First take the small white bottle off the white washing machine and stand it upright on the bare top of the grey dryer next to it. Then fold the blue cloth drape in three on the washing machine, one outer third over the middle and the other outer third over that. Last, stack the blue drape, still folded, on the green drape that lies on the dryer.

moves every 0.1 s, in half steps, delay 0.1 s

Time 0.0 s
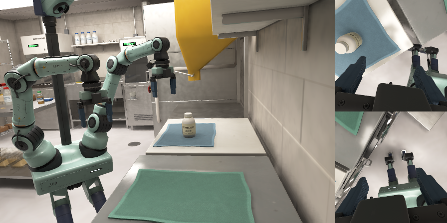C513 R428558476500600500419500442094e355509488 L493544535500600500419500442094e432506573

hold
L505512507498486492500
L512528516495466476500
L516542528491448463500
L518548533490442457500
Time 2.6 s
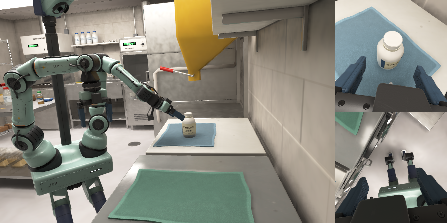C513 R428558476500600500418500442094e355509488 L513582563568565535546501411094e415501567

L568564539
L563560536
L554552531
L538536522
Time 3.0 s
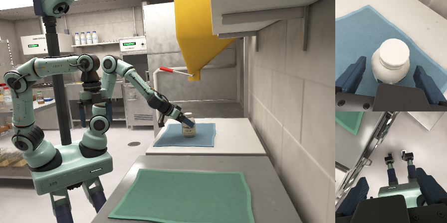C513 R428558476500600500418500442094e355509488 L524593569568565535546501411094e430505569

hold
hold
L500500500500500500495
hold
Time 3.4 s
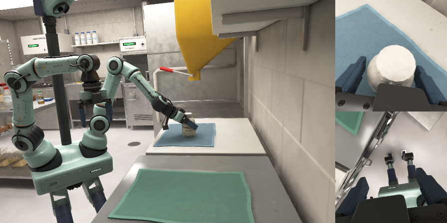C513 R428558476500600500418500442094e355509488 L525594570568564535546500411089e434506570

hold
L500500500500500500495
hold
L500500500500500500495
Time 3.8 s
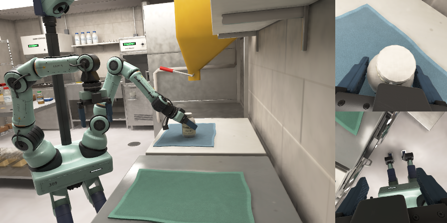C513 R428558476500600500418500442094e355509488 L525594570568564535546500411079e434506570

hold
L500500500500500500495
hold
L500500500500500500495
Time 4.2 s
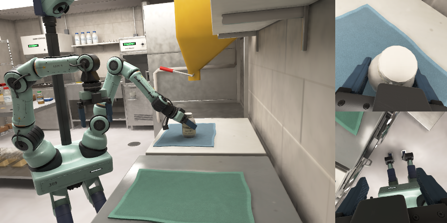C513 R428558476500600500418500442094e355509488 L525594570568564535546500411075e434506570

hold
L500500500500500500495
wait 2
L501480498500500500505
L500456496
L508430477500506500500
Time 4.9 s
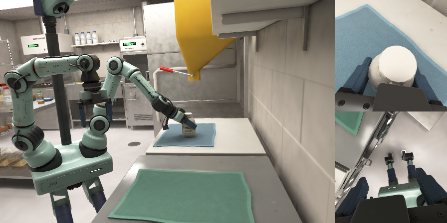C513 R428558476500600500418500442094e355509488 L525593570568565536546501411073e432506570

L516420452501514498500
L529436417501524498500
L537464394500532500500
L542486377500538500500
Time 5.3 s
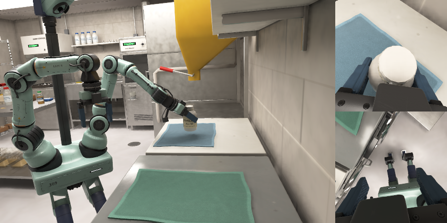C513 R428558476500600500418500442094e355509488 L530580557572564527535501406073e429505569

L542496374498538499500
L543496372498538499500
L542498374498538499500
L543498372500538500500
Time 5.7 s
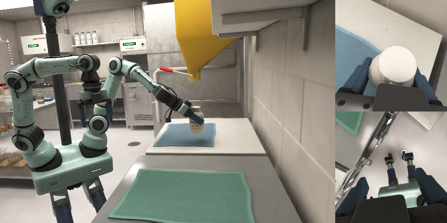C513 R428558476500600500418500442094e355509488 L538580535576565509512500401073e439509569

L540498373501538498500
L541496371501538498500e570548494
L540496373499538497500
L542496374498538499500
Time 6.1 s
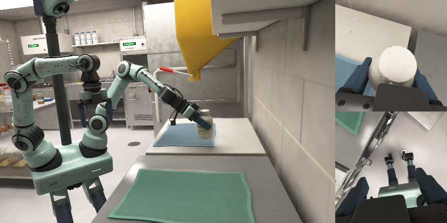C513 R428558476500600500418500442094e355509488 L544580515576565494492501400073e451517568

L541496376498540499500
L538496372500540500500
L537498374500538500500
L536500376498538499500
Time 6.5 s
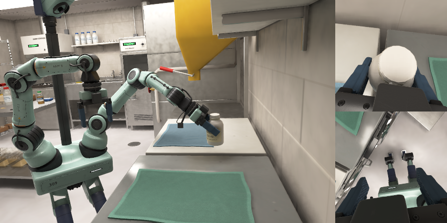C513 R428558476500600500418500442094e355509488 L552580490572565474466500406073e463529562

L536508385498536499500
L527528407499528497500
L518548436499520497500
L510560466e522546482
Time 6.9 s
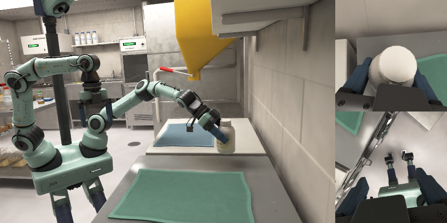C513 R428558476500600500419500442094e355509488 L558585472566564461449500414073e471543552

L504558489
L499540497
hold
hold
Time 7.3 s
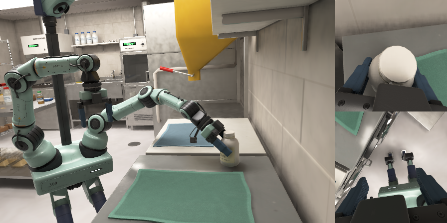C513 R428558476500600500418500442094e355509488 L558593470566564460447500415073e473547552

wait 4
L499496502
hold
hold
L500498500
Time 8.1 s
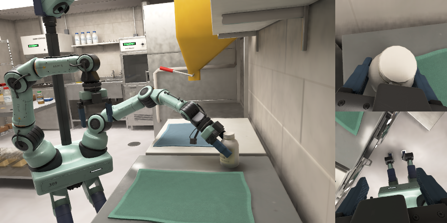C513 R428558476500600500418500442094e355509488 L558593471566564460448500415073e473547552

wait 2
L500500500
L500504500
L500508500
L497510501
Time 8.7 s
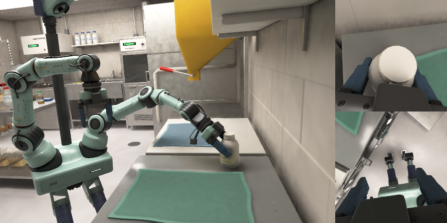C513 R428558476500600500418500442094e355509488 L558594471566564460448500415073e473547552

L497512501
L497512501
L499514502
L500498500
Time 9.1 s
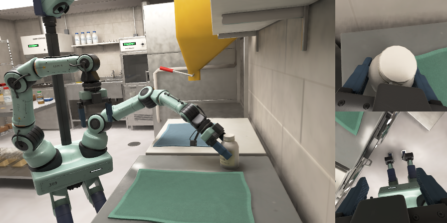C513 R428558476500600500418500442094e355509488 L558595470566563459448499415073e473547552

hold
hold
hold
hold
hold
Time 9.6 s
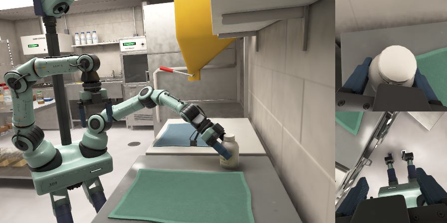C513 R428558476500600500418500442094e355509488 L558595470565564460448500415073e473547552

L500498500500500500521
hold
hold
hold
hold
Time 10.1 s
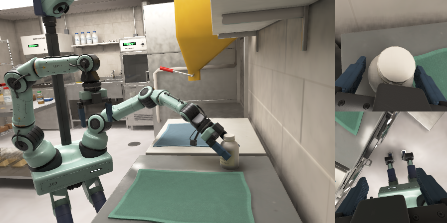C513 R428558476500600500418500442094e355509488 L558595471566564460448500415094e473547552

hold
hold
hold
L500502500
hold
L500502500
L500502500
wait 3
L478476515
L454454529
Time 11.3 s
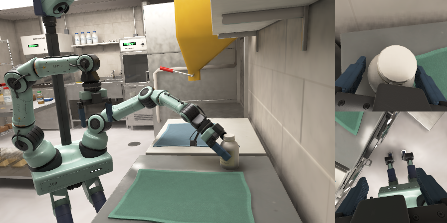C513 R428558476500600500419500442094e355509488 L558595471565564460448500415094e473546553

L431430544502500501500
L419430550505504503493
L410446557520512509500
L404472563535524515486e452436551
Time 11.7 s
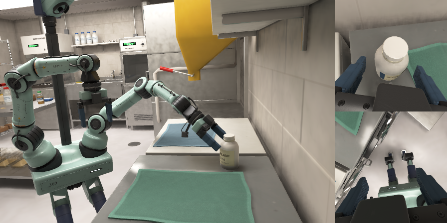C513 R428558476500600500418500442094e355509488 L544583479564566461446502416087e464530562

L401498565549534523500e466458540
L402514566556540527492e476474530
L402520566559542529500e484482516
L404522567562542528493
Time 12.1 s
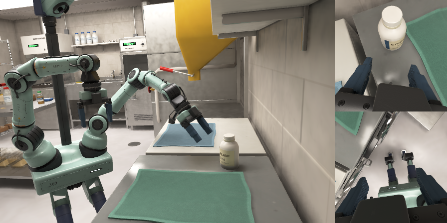C513 R428558476500600500418500442094e355509488 L527584491546585473428517433072e458523568

L405518570562542528500
L405518570562542528492
L407516571561542530500
L407516571562542528492
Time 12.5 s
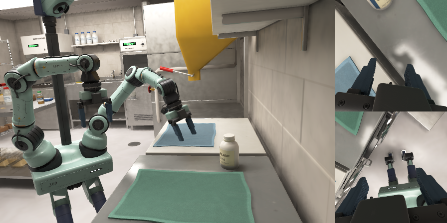C513 R428558476500600500418500442094e355509488 L510587504527596498411524462057e455520568

L408514572562542528500e500502491
L407512574562540528493
L410510573562540528500
L413508572560540527494
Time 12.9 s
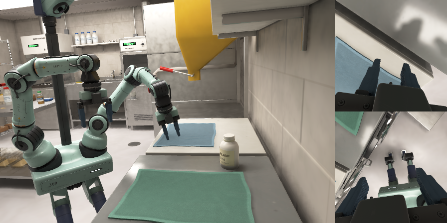C513 R428558476500600500418500442094e355510488 L494589517514595529402517493042e455520566

L421506566556538527500
L431504557549534523500
L454502536532522516500
L478500518
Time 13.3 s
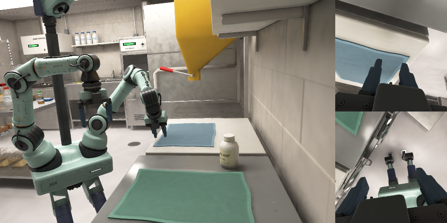C513 R428558476500600500418500442094e355510488 L483590526510585552401503515036e454520564

L495500504505502503500
hold
hold
L497524521
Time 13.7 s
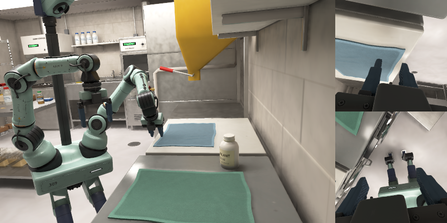C513 R428558476500600500418500442094e355510488 L481590527510583555402500518036e455520564

L496546544e492490523
L497568563
L498570564
L501564551
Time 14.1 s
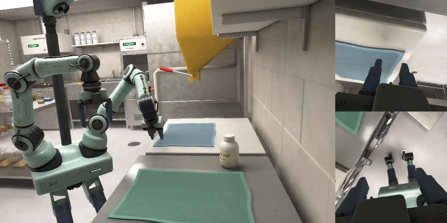C513 R428558476500600500419500442094e355509488 L481600536510583555402500518036e453519568

L502552538
L503532520
hold
hold
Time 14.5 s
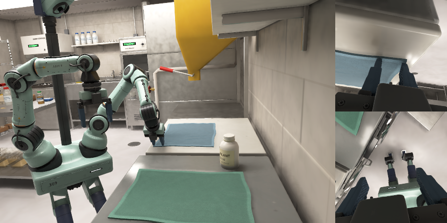C513 R428558476500600500418500442094e355509488 L481606541510583555402500518036e453519569

hold
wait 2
L502504501499500502490
L504504500
L507504499500500500492
